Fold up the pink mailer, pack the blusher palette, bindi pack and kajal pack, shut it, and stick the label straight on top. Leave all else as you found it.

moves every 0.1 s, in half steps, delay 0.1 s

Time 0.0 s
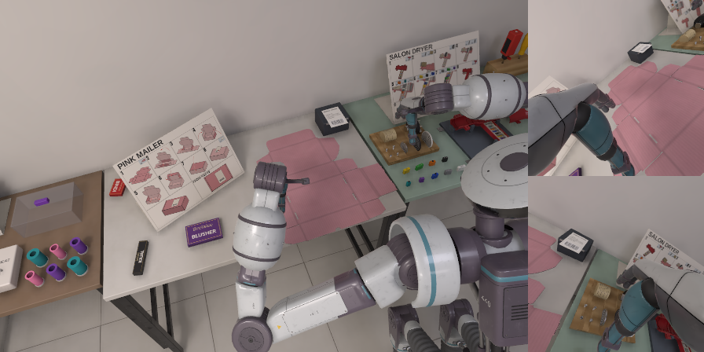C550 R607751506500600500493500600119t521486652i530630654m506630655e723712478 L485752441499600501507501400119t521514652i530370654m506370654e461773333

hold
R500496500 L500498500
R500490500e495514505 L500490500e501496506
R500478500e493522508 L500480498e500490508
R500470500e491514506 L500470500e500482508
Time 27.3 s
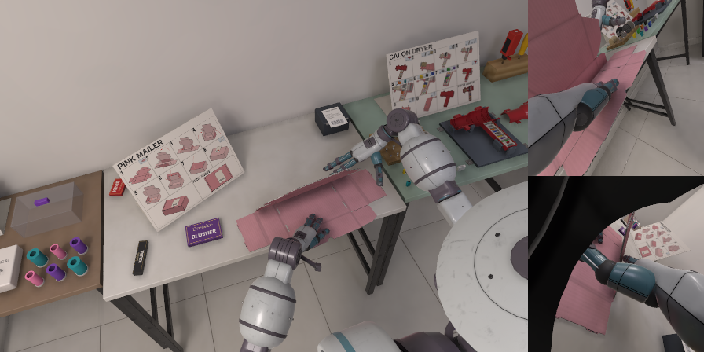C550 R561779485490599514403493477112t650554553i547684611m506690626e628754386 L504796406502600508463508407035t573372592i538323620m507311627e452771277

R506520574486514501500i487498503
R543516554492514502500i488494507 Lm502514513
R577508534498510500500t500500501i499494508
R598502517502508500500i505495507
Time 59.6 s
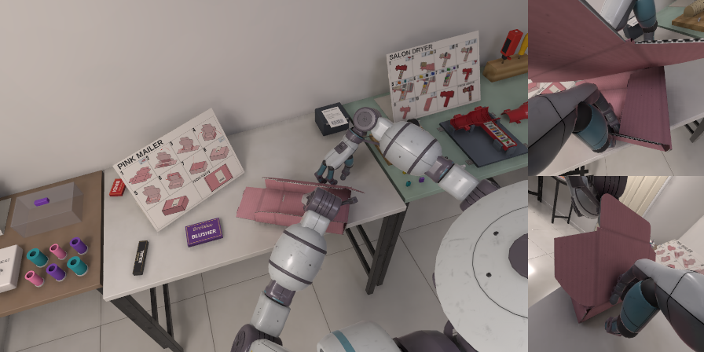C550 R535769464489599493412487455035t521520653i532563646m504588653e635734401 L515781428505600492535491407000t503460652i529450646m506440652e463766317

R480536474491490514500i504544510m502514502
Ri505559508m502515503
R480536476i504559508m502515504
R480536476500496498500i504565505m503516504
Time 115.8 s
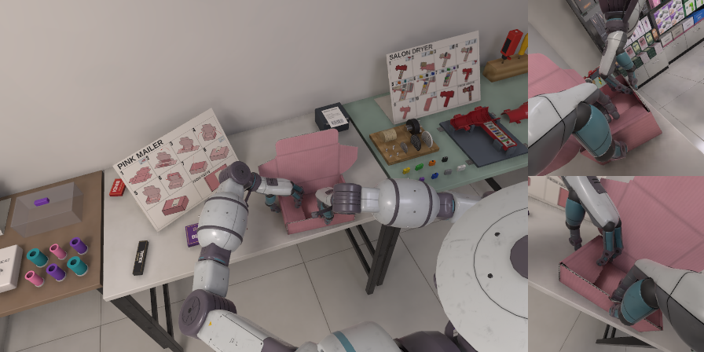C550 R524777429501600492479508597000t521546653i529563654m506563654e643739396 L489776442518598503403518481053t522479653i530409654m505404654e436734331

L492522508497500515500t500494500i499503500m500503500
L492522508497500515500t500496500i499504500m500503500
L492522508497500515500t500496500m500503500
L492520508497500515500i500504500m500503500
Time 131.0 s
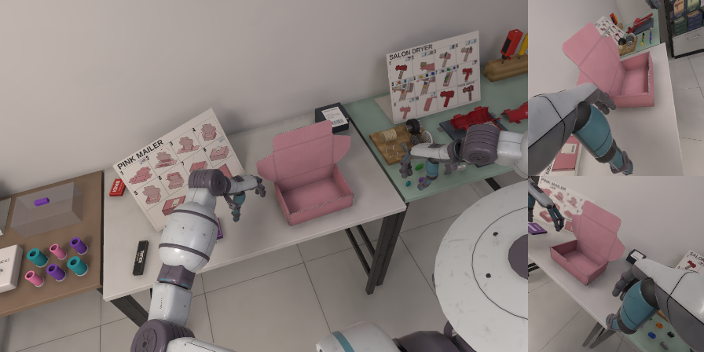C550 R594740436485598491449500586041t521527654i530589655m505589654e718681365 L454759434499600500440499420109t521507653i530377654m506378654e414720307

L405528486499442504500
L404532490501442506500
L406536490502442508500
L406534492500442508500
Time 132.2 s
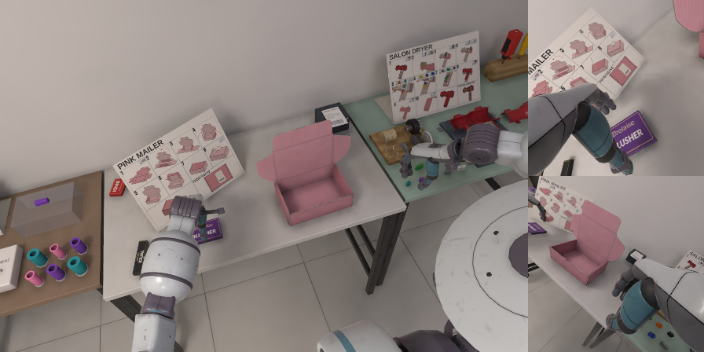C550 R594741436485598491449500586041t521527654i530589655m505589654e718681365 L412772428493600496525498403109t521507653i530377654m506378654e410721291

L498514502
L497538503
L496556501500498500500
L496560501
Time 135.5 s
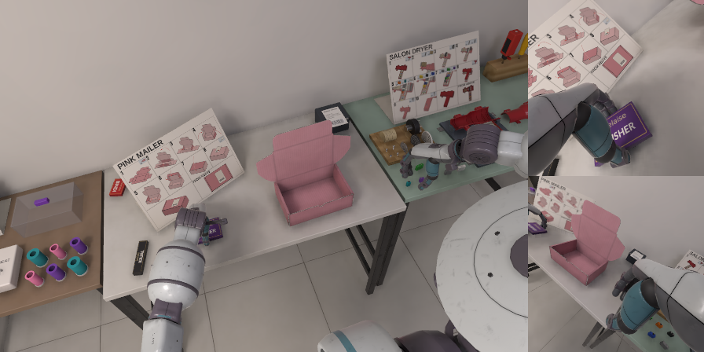C550 R595741436485598491449500586041t521527654i530589655m505589654e718681365 L411786429493600498526500403083t522493654i529388655m506391655e413727291

hold
Lm500505499
Li500508500m501506499
hold
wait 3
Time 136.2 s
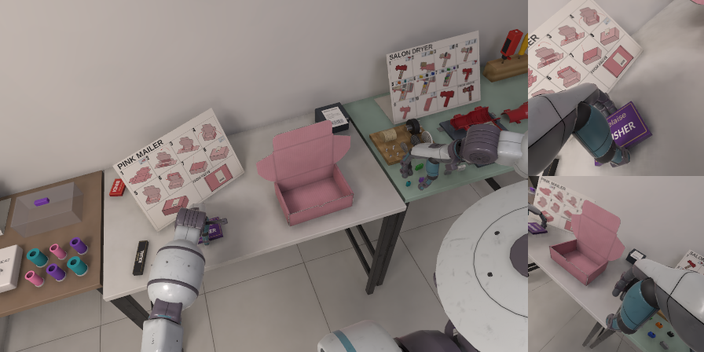C550 R595741436485598491449500586041t521527654i530589655m505589654e718681365 L411786429493600499526500403082t522492654i529390654m506391654e413727291

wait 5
L501500496t499493500m500506500e495490505
L501482496
L502458498
L506434501
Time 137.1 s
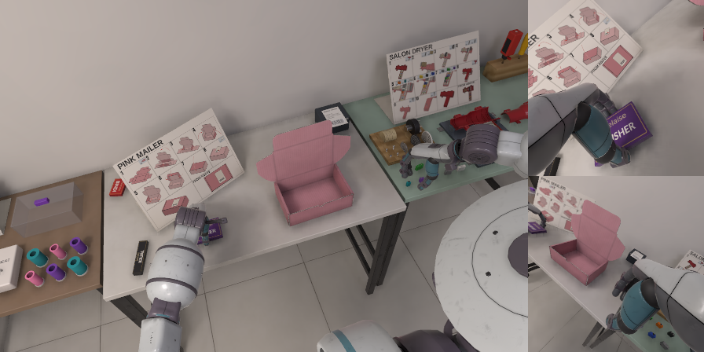C550 R594741436485598491449500586041t521527654i530589655m505589654e718681365 L411784428493600497526499403081t521493654i529392655m506392655e412725290

L520424500498506500500
L540416497498518498500
L559426497500532498500
L575454498500546498500
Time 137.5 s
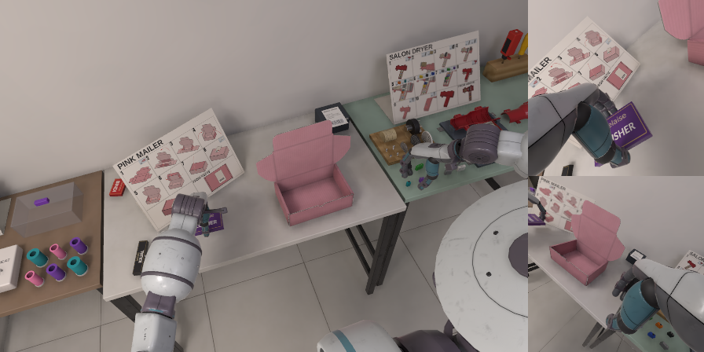C550 R594740436485598491449500586041t521527654i530589655m505589654e718681365 L416769428493600497520498402081t521493654i529392655m506392655e410720291

L584476498500556498500
L586484500500560498500
L586482500502560498500e500492518
L588484501502558498500
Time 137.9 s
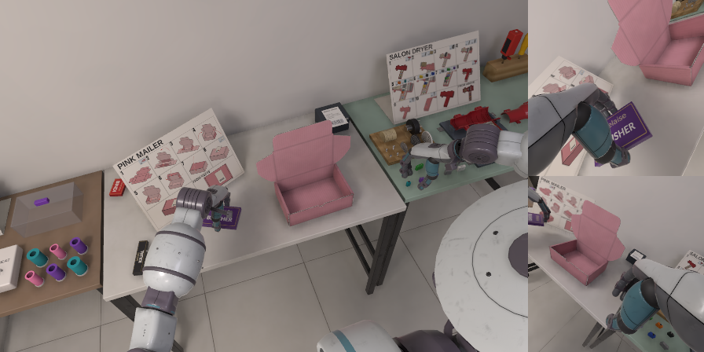C550 R594740436485598491449500586041t521527654i530589655m505589654e718681365 L434762428492600500477498403081t521493654i529392655m506392655e409718292

L593484504500558498500
L603488510499558496500
L608492517499556496500
L608496523500552498500
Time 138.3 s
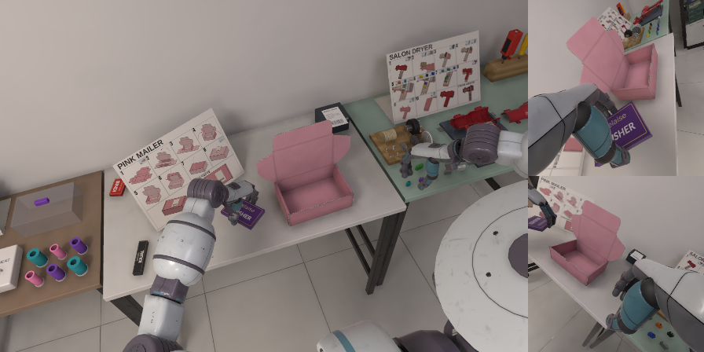C550 R594740436485598491449500586041t521527654i530589655m505589654e718681365 L455759430493600504440499420081t521493654i529392655m506392655e411719300

L609498529500546498500
L610502533500538498500
L608504536500534498500e547512582
L606506536500532498500e549508581
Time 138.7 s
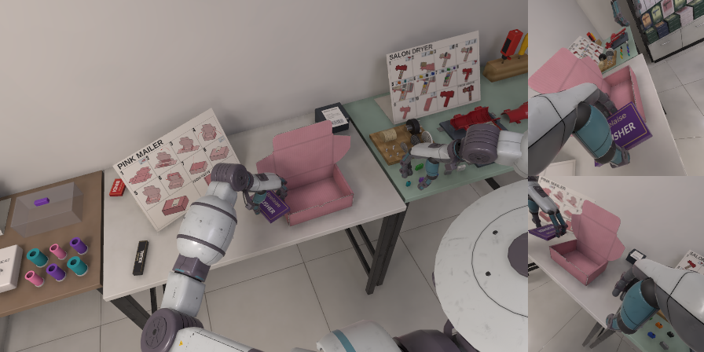C550 R594740436485598491449500586041t521527654i530589655m505589654e718681365 L478759436495600506418499443081t521493654i529392655m506392655e419723316

L605504538500532500500
L603508541500530500500
L598508544500522500500
L586510547500514500500
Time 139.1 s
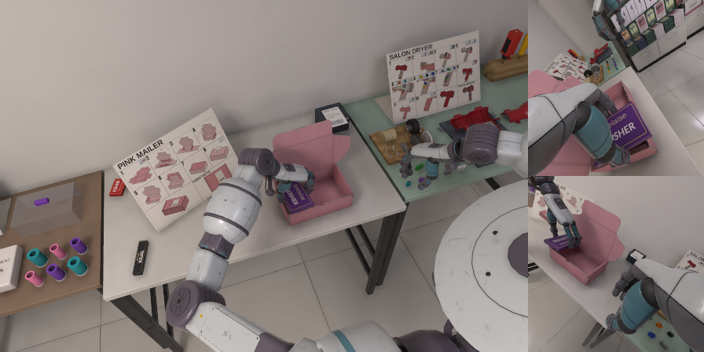C550 R594740436485598491449500586041t521527654i530589655m505589654e718681365 L500760445497600506407499463081t521493654i529392655m506392655e431725333

L573510545
L560510542
L541508530
L519502514
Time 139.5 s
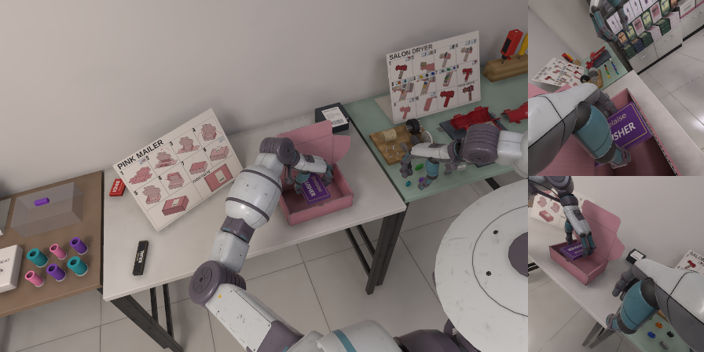C550 R595741436485598491449500586041t521527654i530589655m505589654e718681365 L513762453497600506405499467081t521493654i529392655m506392655e443726346

hold
hold
L498500498
hold
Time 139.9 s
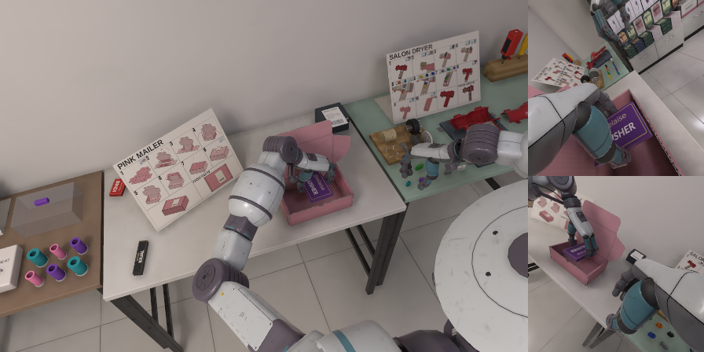C550 R594740436485598491449500586041t521527654i530589655m505589654e718681365 L516762455497600506406499467081t521493654i529392655m506392655e445726348

L500504500
L497520505
L493540508
L494552510e507514496
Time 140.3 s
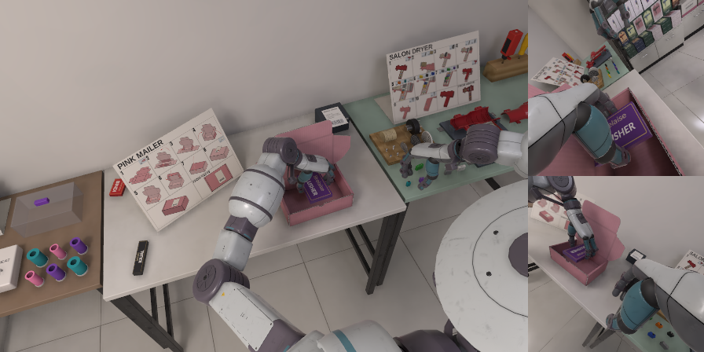C550 R595741436485598491449500586041t521527654i530589655m505589654e718681365 L515764455497600506406499467081t521493654i529392655m506392655e445727348

L495556507e507514496
L497554507e509516494
L498554502
L500548500
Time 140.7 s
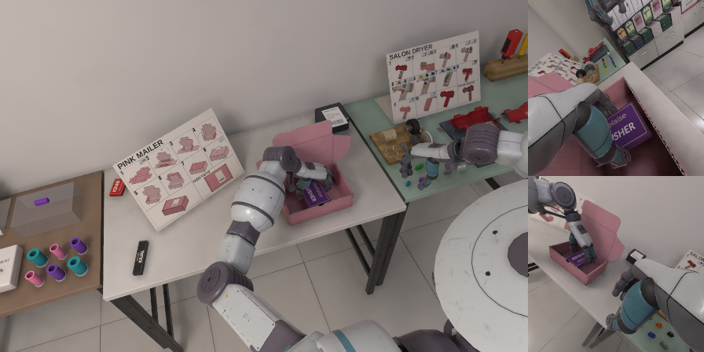C550 R594741436485598491449500586041t521527654i530589655m505589654e718681365 L514776457497600506406499467081t521493654i529392655m506392655e447730347

L500544500
L500532500
L500524500
L502512500
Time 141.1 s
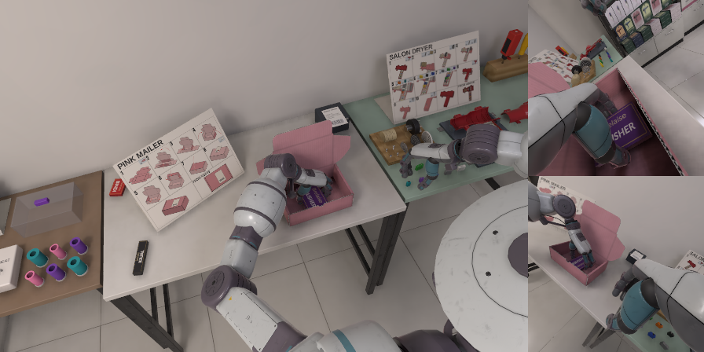C550 R594741436485598491449500586041t521527654i530589655m505589654e718681365 L514786457497600506406499467081t521493654i530392655m506392655e449734346

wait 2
L500508500
Lt500493500i501502500m500503500
Lt500498500i500501500m500501500
L500506500t500501500i500499500m500499500
hold
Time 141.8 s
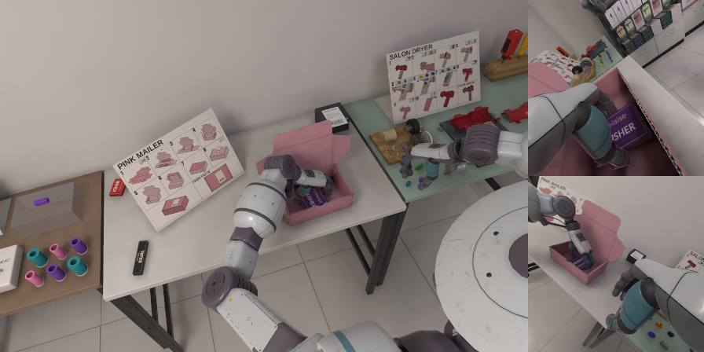C550 R594741436485598491449500586041t521527654i530589655m505589654e718681365 L514786457498600507406500467082t521495653i529393654m506392655e450734345

R504500499 Li500498500m500499500
R529500492 Lt500501500m500498500
R560500483 L500500500t500503500i500495500m500497500
R584500473502500502500 L502472498t500507500i500489500m500492500
R596500469 L503438497i500487500m500492500
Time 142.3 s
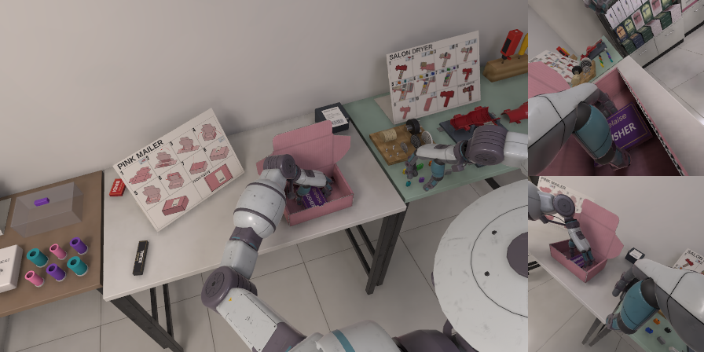C550 R598741435485598491449500586041t521527654i530589655m505589654e722678359 L514786457498600506405500467085t521496653i530392654m506390655e449734345

R599498468502498502500 L501410496t500503500i500494500
R599500466 L495408489i500500501e475462506
R597500466500500502500e530446401 L484422463t500499500i500502500e457470483
R597500468500500502500 L469438435
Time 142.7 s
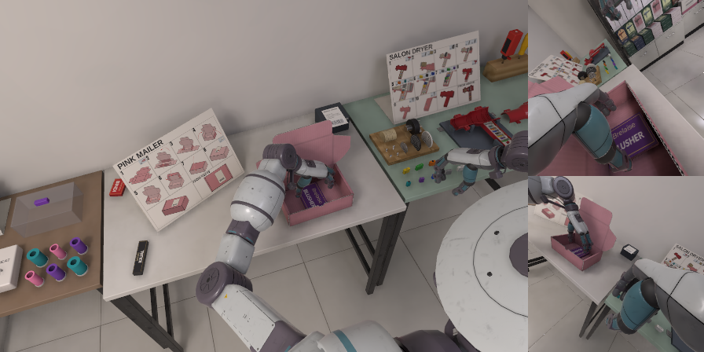C550 R618740428484598493448498585041t521527654i530589655m505589654e731666338 L515772457497600507406499467101t521503653i530380654m506382655e446729347

R597500468502498502500 L455458416498494498500
R599500466 L441472409498486498500
R597500468502500502500e505460413 L419484409498472498500
R597500468e504470415 L400494416498458498500
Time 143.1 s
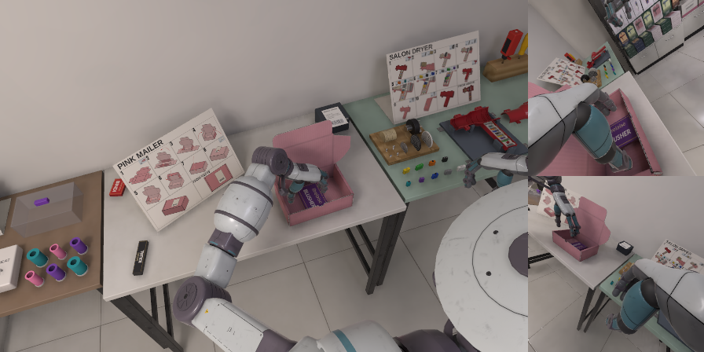C550 R642740421483598495447495585041t521527654i530589655m505589654e735655318 L506759440497600507407499462099t521502653i530382654m506382655e432726333

R598500470500498500500e503480420 L388498420498450498500
R600500470500498500500e500490424 L387496422498448498500
R599504468500498502500e498502425 L388500420498448498500
R596500469e498510425 L389496422498446498500
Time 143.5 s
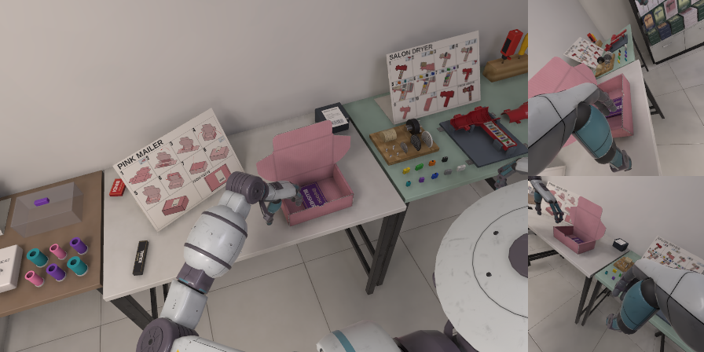C550 R663740414482598496447493585041t521527654i530589655m505589654e735650300 L483758423496600505425500434099t521502653i530382654m506382655e416723306

R582500474502500500500 L389496422498446498500
R563500480 L387498424498448498500
R533502491 L388498426498448498500
R510502500 L392498429498450500500
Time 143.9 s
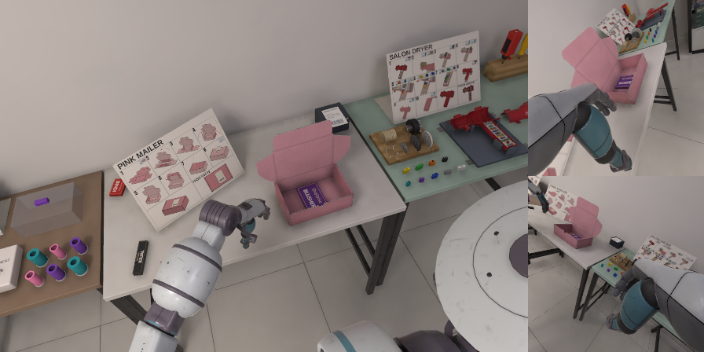C550 R680740408481598498447491584041t521527654i530589655m505589654e735652286 L460756406496600502457500410099t521502653i530382654m506382655e405713279

L414498443498460500500
L438498458498472500500
R500500500500498500500 L469500478498484500500
L490500492
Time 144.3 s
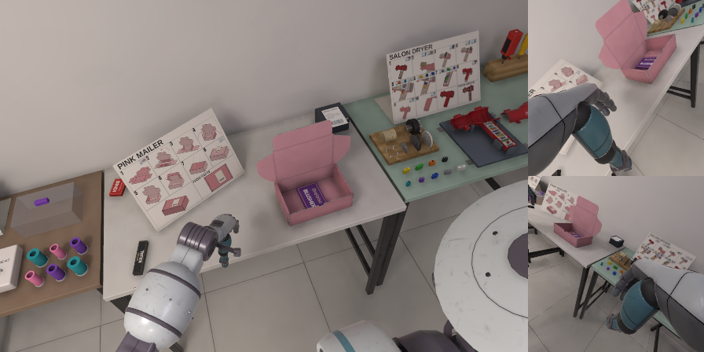C550 R681740408481598498447492584041t521527654i530589655m505589654e735652286 L441756393497600500485500401100t521502653i530382654m506382655e400700260

hold
hold
hold
hold
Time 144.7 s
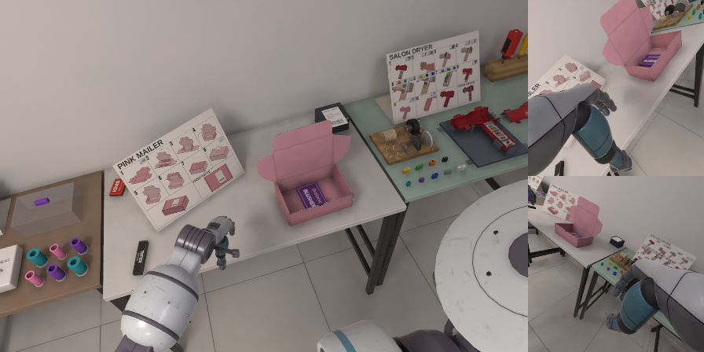C550 R682740408481598498446491584041t521527654i530589655m505589654e735653286 L440756392496600500488499401100t521502653i530382654m506382655e400699259

hold
hold
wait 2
B501503500
B502506500
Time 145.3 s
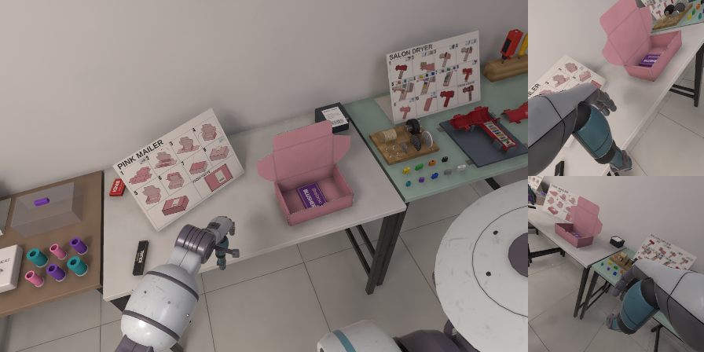C550 R681740408481598498446492584041t521527654i530589655m505589654e735653286 L440756392496600500488499401100t521502653i530382654m506382655e400699259

B504510500
B505513500
R496498501 B506516499
B507519499
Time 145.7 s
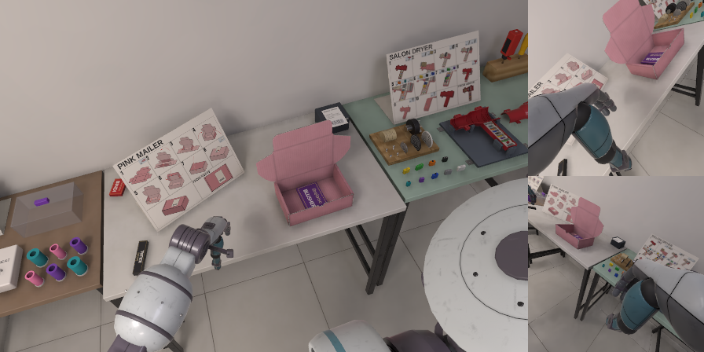C550 R677740408481598498446491584041t521527654i530589655m505589654e731653286 L435756393496600500488499401100t521502653i530382654m506382655e396699259

B509522500
B510524500
B510527499
B511529499
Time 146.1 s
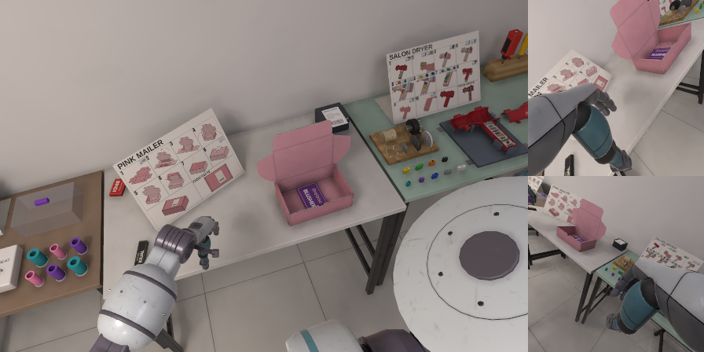C550 R667740408481598498446491584041t521527654i530589655m505589654e721653287 L425756394496600500487499401100t521502653i530382654m506382655e387699260

B512531499
L498500500 B513533499
B514536499
R498500500 B514537500
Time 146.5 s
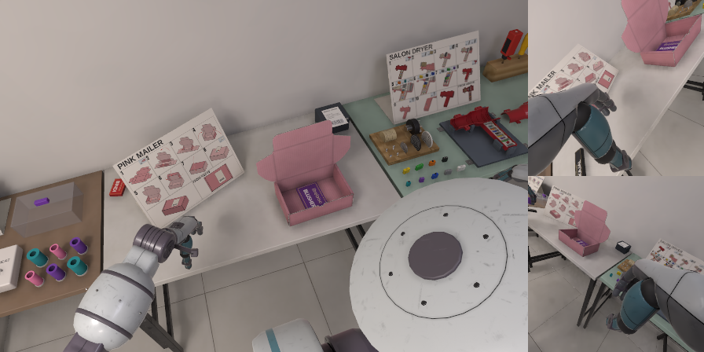C550 R653740409481598498447491584041t521527654i530589655m505589654e707653287 L411756395496600500487499401100t521502653i530382654m506382655e373699261

B515538499
B515539499
B515540499
B515540499
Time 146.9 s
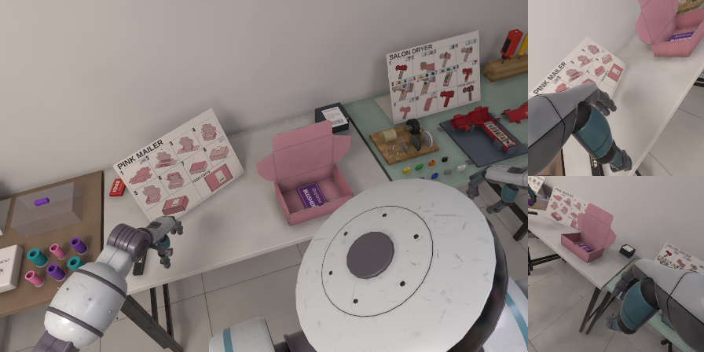C550 R635740410481598498447492584041t521527654i530589655m505589654e690653287 L393756396496600500487499401100t521502653i530382654m506382655e355699263

B516540499
B516540499
B515540499
B515539499
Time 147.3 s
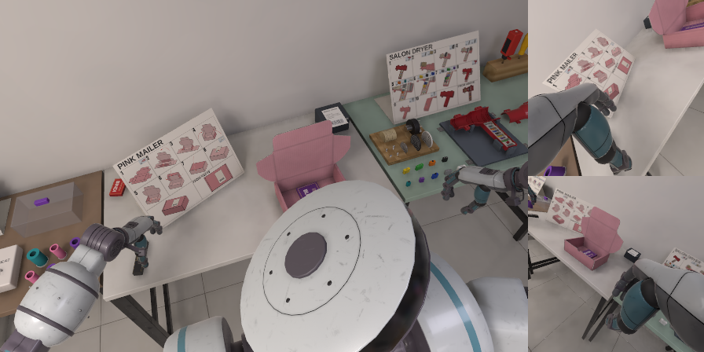C550 R617740411481598498447492584041t521527654i530589655m505589654e671653288 L375756398496600500487499401100t521502653i530382654m506382655e337699265

B515538499
B515537499
B514536499
B513535499
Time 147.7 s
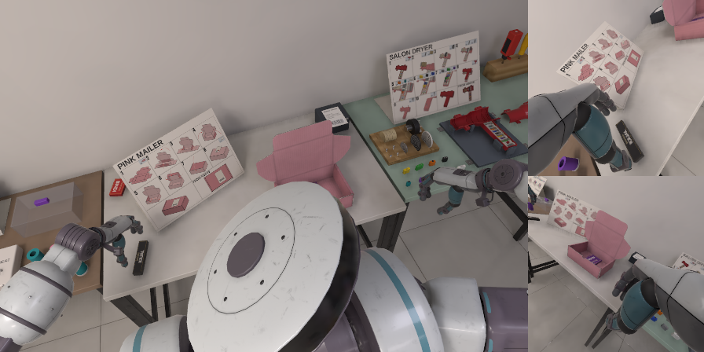C550 R600740411481598498447492585041t521527654i530589655m505589654e654653289 L358756400496600500486499401100t521502653i530382654m506382655e319699266

B512533500
B512530500
B511528499
B510525499
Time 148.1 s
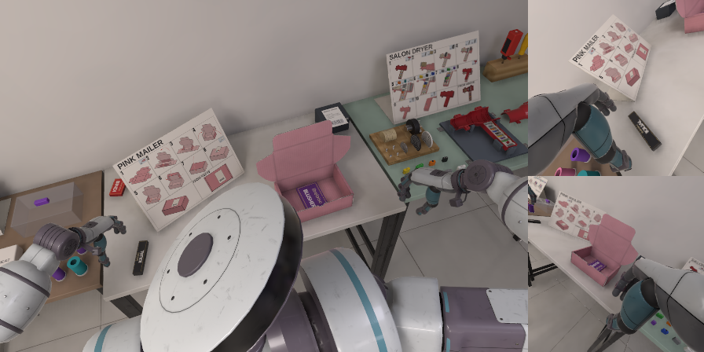C550 R587740412481598498447492585041t521527654i530589655m505589654e639653290 L345756400496600500486499401100t521502653i530382654m506382655e304699268

B509523499
B508520500
B506517500
B505514500
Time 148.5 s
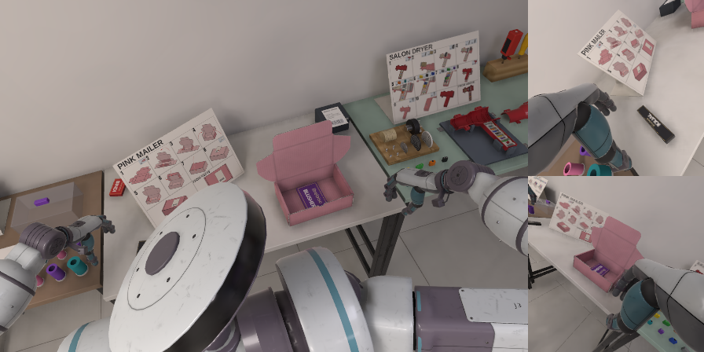C550 R576740413481598498448492585041t521527654i530589655m505589654e628653290 L334756402496600500486499401100t521502653i530382654m506382655e293699269

B504511499
B503508500
B502504500
hold
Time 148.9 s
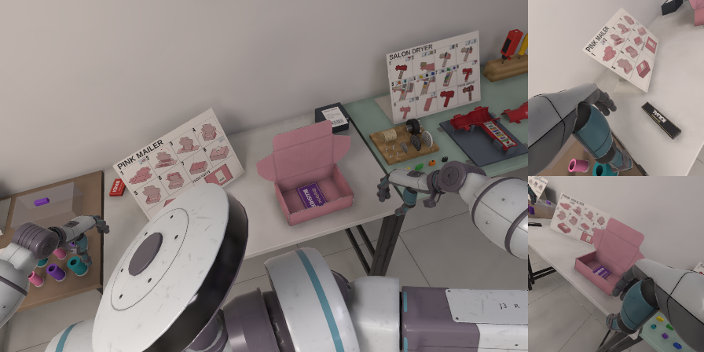C550 R572740413481598498448492585041t521527654i530589655m505589654e623653290 L330756402496600500486499401100t521502653i530382654m506382655e288699269

hold
hold
hold
hold
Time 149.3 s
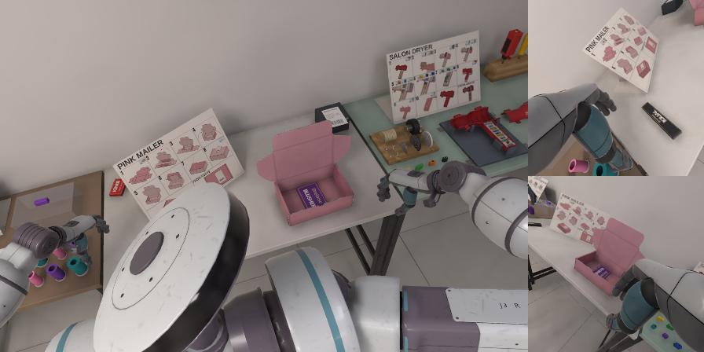C550 R572740413481598498448492585041t521527654i530589655m505589654e623653291 L330756402496600500486499401100t521502653i530382654m506382655e288699270

hold
hold
hold
L490504529500498500500t500502500i500499500m500499500
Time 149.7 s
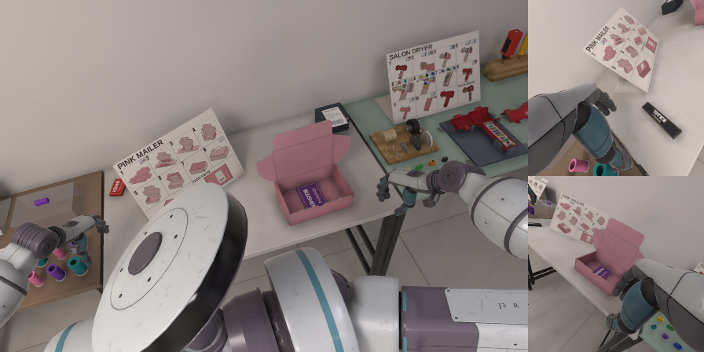C550 R571740413481598498448492585041t521527654i530589655m505589654e623653291 L330756402496600500486499401100t521502653i530382654m506382655e288699270

L479512562t500505500i500495500m500495500
L469520593498496502500
L461522611499494504500
L459522620501494504500
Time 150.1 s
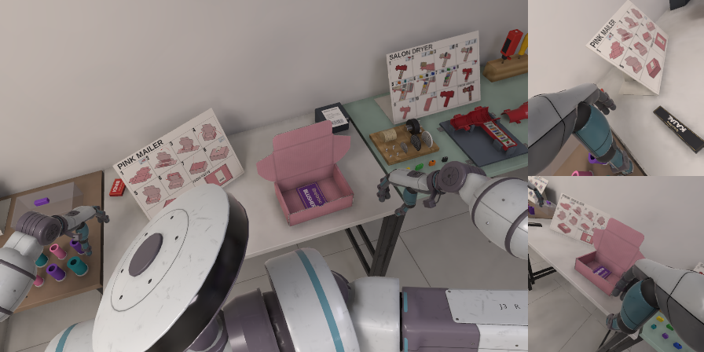C550 R571740413481598498448492585041t521527654i530589655m505589654e623653291 L325758416496600499488499401109t521507653i530377654m506378655e290708279

L461522621501494504500
L463522621501494504500
L467524620501494504500e539526610
L473526612
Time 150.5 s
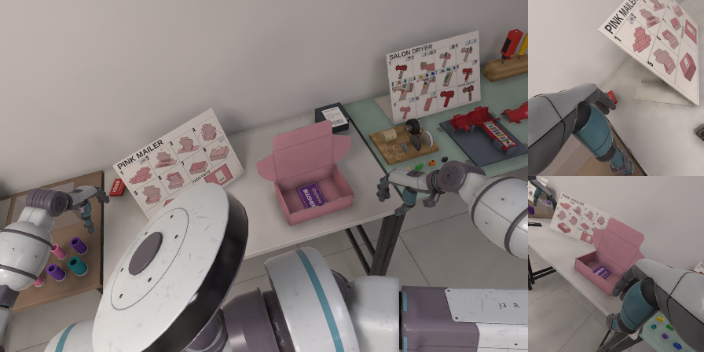C550 R572740413481598498448492585041t521527654i530589655m505589654e623653291 L316763442495600498493498400110t521507653i530377654m506377655e298719303

L478526607
L485528601503498503500
L487528601
L491528600
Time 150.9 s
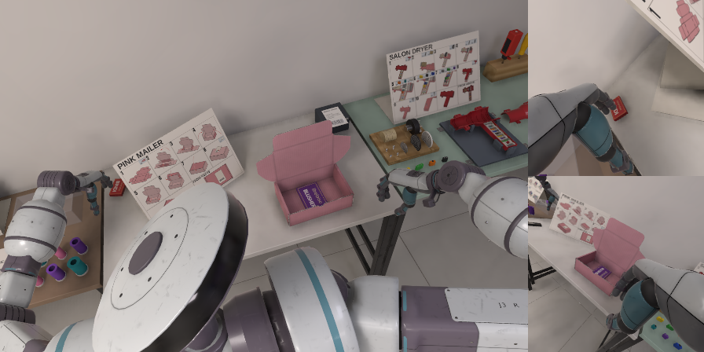C550 R571740413481598498448492585041t521527654i530589655m505589654e623653291 L312769464494600498494497400110t521507653i530377654m506377655e307723325

L493530598
L494526583
L493520563
L495510534
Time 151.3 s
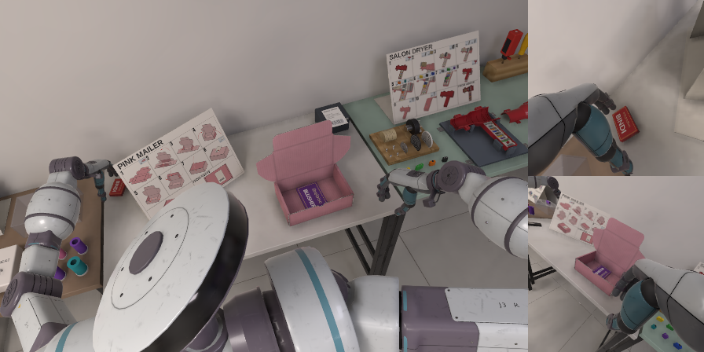C550 R572740413481598498448492585041t521527654i530589655m505589654e623653291 L310775483494600498494497400110t521507653i530377654m506377655e319722345

hold
L498498498
hold
hold
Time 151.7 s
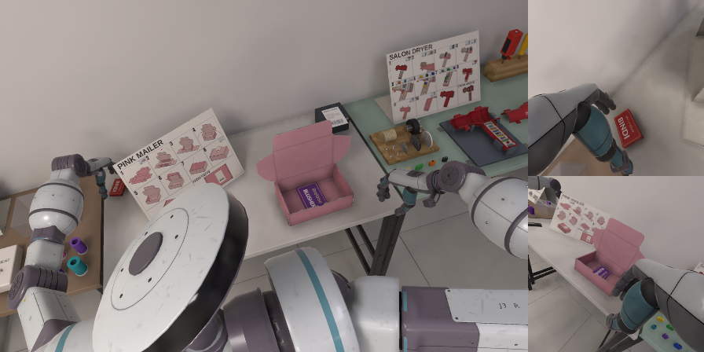C550 R571740413481598498448492585041t521527654i530589655m505589654e623653291 L310776486493600498495498400110t521507653i530377654m506377655e322721349

hold
L500500502
L498500502
hold
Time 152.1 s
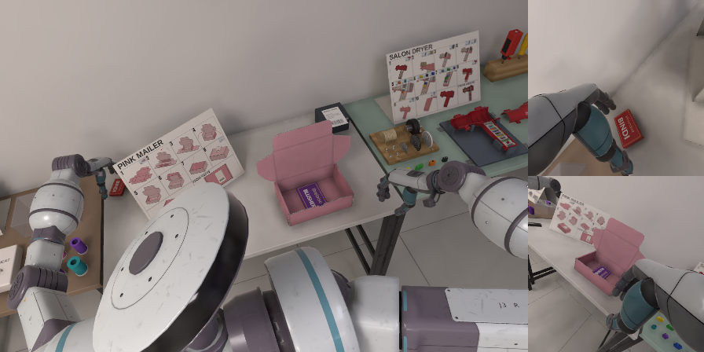C550 R572740413481598498448492585041t521527654i530589655m505589654e623653291 L310776486493600499495498400110t521507653i530377654m506377655e322721349

hold
hold
L514512517500502500500
L523526532
L520540526
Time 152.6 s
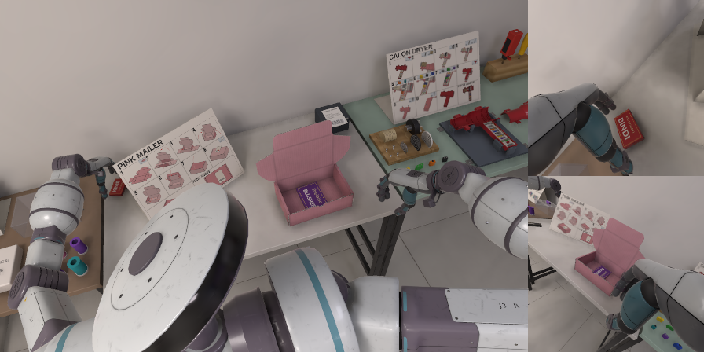C550 R571740413481598498448492585041t521527654i530589655m505589654e623653291 L310776487493600499494498400110t521507653i530377654m506377655e323721350

L508546510
L502542500
L500528498
L498512498
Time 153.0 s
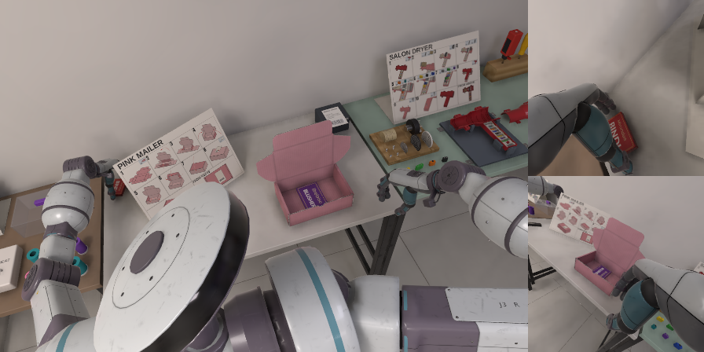C550 R572741413481598498448492585041t521527654i530589655m505589654e623653291 L313784491493600498494498400110t521507653i530377654m506377655e329723355

hold
hold
L498506500m500501500
Lt500499500i500502500m500502500
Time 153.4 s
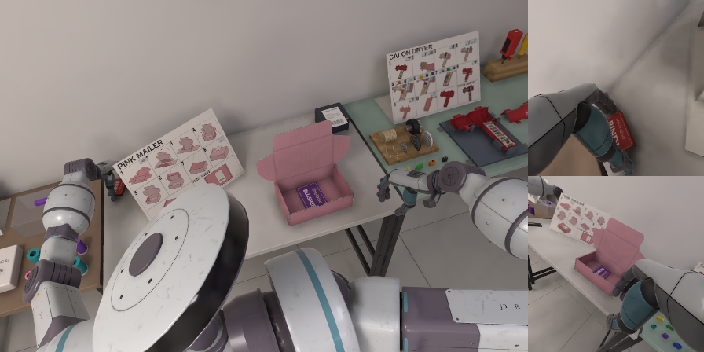C550 R572740413481598498448492585041t521527654i530589655m505589654e623653291 L313786491493600499494499400110t521507653i530377654m506377654e329724354

Lt500495500i500506500m500505500
Lm500506500
Lt500496499i500506500
Lt500496500i500507501m500506501
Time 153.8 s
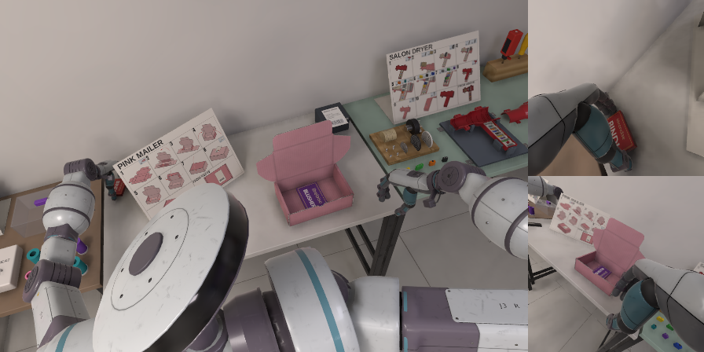C550 R572740413481598498448492585041t521527654i530589655m505589654e623653291 L313786491493600500494499400101t521502653i530381654m506381654e329724354

Lt500495500m500506501
L500506498t500494500i500507500m500505500
Lt500495500i500505500m500505500
Lt500495500i500505500m500505500
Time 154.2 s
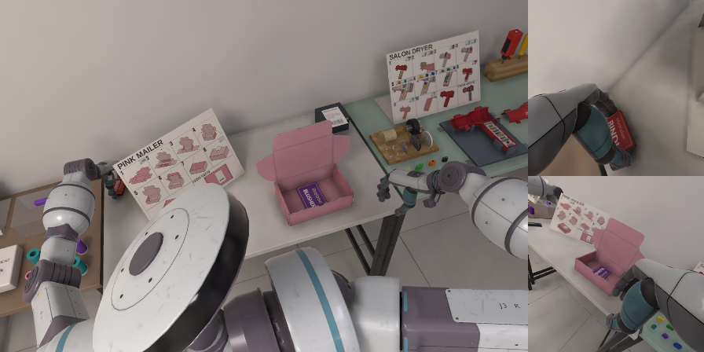C550 R572740413481598498448492585041t521527654i530589655m505589654e623653291 L313786491493600500494500400089t521496653i529386654m506387654e329724354

Lt500495500i500507500m500505500
Lt500495500m500505500
Lt500501500i500507501m499500500
Li500507501
